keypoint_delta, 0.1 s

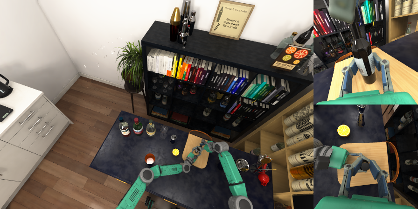R 379 1204 379, -39 87 31, 61 0 79, 20. L 390 1299 383, 68 9 73, 73 0 -68, 29. Base. Camera 1370, 1 84 55, 100 -2 0

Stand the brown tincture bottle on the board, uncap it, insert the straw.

R500498500512500516488500485 L500500500479500520522501480
